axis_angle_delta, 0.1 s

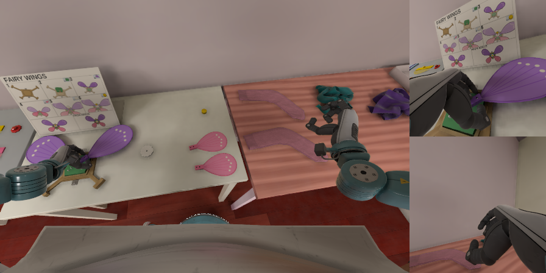R 468 -344 196, 79 20 -57, 55 -64 54, 17, tips 17 25 106, 17 70 108, 6 44 74. L 397 454 12, 25 -23 -94, -72 -69 -2, 18, tips 16 -23 106, 17 -68 108, 6 -44 74. Base. Head 0 60. Camera 168 0 574, 50 0 -87, 0 -100 0

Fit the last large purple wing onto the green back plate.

right gripper: 1.7; thumb: 0.0 -0.1 0.0; index: 0.0 0.0 0.0; middle: 0.0 0.0 0.0
left position: 0.1 0.0 0.5; rotation: 0.35 -0.91 -0.21 0.1; gripper: 1.8; thumb: 0.1 -0.2 0.1; index: 0.1 0.0 0.0; middle: 0.0 0.0 0.0
base: 0.0 0.0 0.0
head: -0.1 0.0
